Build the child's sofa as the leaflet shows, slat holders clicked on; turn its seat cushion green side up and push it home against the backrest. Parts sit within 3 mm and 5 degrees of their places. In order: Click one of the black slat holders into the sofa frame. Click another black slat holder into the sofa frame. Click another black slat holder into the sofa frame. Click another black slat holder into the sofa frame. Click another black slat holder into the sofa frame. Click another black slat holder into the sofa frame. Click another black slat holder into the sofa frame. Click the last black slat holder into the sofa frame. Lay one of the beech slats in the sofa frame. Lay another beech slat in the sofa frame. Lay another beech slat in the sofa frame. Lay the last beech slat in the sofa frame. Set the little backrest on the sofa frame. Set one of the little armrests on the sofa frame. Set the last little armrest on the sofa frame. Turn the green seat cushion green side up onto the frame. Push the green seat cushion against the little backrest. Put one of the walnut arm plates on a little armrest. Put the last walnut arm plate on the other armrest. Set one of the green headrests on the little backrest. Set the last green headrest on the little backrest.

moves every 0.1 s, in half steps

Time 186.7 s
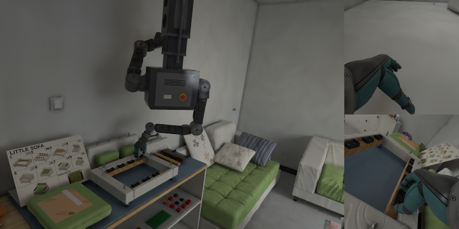C514 R458684639501600500438501422040t515520624i523575625m506575625r490543556e558628663 L495488768432555548460527412096t515512623i521394624m504394625r487393622e442491682

R500522500
R500520500
R500522500
R500522500
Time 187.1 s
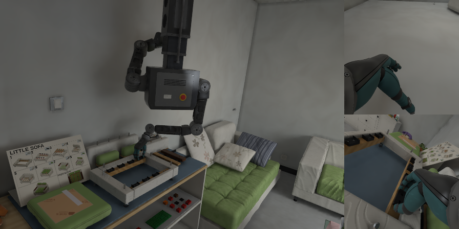C514 R458686639501600500438500422040t516520624i523575625m506575624r490543556e558628663 L495488768432555548460527412096t515512623i521394624m504394625r487393622e442491682

R502520500500500498500
Rt502532490i499485497
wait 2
R502508500t501517497i499492499m500493499
R502504500t500499500i499500500m500499500
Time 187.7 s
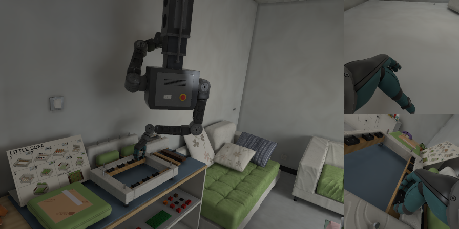C514 R457686639501600500438500422040t516520624i523575625m506575624r490543556e558628663 L495488768432555548460527412096t515512623i521394624m504394625r487393622e442491682

R502504500t500498500i500502500m500502500
Rt500496500i500504500m500504500
Rt500492500i500507500m500508500r500499502
R502500500i500507500m500508500r500499505
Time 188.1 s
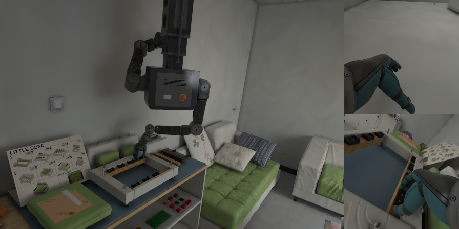C514 R458687639501600500438501422049t515515624i523579625m506579625r490542556e558628663 L495488768432555548460527412096t515512623i521394624m504394625r487393622e442491682

Rt500496500r500497506
Ri501501500m500501501r500498506
Rt500501500i501498500m500498501r500499505
R500494500
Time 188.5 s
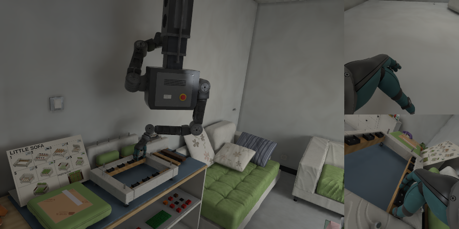C514 R458687639501600500438501422058t515511624i524584625m506584625r490540563e558628663 L495488768432555548460527412096t515512623i521394624m504394625r487393622e442491682

R500486500m500497500
R504470504r500500501
R509454511m500499500
R524446524t500504500i499498500m500498500
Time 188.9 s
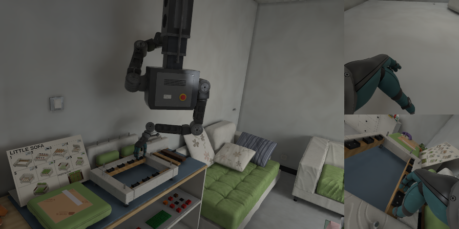C514 R459681639501600500438501422055t515511624i524582625m506581625r490540566e559628664 L495488768432555548460527412096t515512623i521394624m504394625r487393622e442491682

R542446537t501518498i499491499m500492498r500501498
R557454550t500506500i499497500m500497500r500501500
R570468563t501520497i499489499m500489498r500500498e568490527
R578486569t499494501i501501501m500501501r500500502e576484527
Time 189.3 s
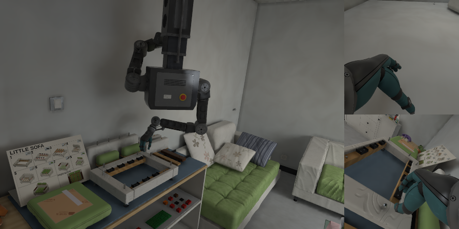C514 R469672649501600500438501422038t516523624i523576625m506576625r490541565e570626669 L495488768432555548460527412096t515512623i521394624m504394625r487393622e442491682

R583502572500500500500e580480529
R581518572t499488501e578476529
R578534569e571474525
R574548565
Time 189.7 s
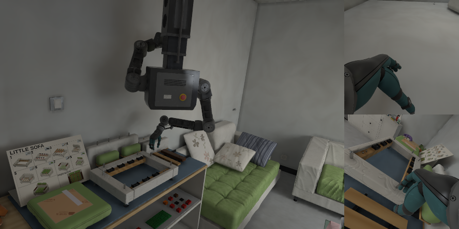C514 R485674663501600500438501422045t515517624i524577626m506577625r490541566e585622674 L495488768432555548460527412096t515512623i521394624m504394625r487393622e442491682

R572558563
R570564563500500500500
R566566559
R559564552500500502500
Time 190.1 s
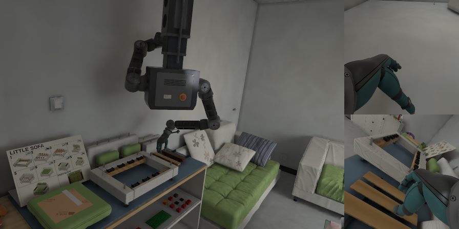C514 R499687676501600500438500422046t515516624i524577626m506577625r490541566e595617678 L495488768432555548460527412096t515512623i521394624m504394625r487393622e442491682

R549556543
R536544530
R519532519
R510520507
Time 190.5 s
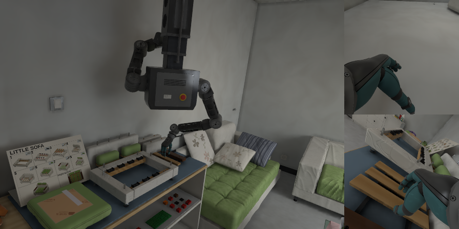C514 R507696683500600500438500422046t515516624i524577626m506577625r490541566e598615679 L495488768432555548460527412096t515512623i521394624m504394625r487393622e442491682

R502508502
hold
hold
R498512502
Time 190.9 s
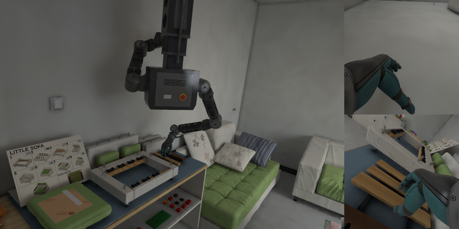C514 R507697683500600500438500422046t515516624i524577626m506577625r490541566e598615679 L495488768432555548460527412096t515512623i521394624m504394625r487393622e442491682

R498526504
R498532504
R500526502
R500514500
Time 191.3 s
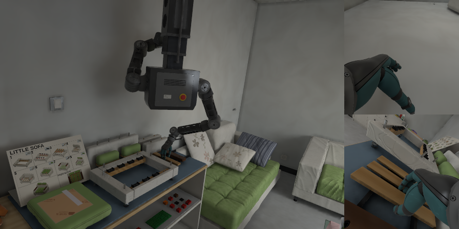C514 R507703684500600500438500422046t515516624i524577626m506577625r490541566e595616679 L495488768432555548460527412096t515512623i521394624m504394625r487393622e442491682

R500506500
hold
Rt500506500i500493499m500495500
hold
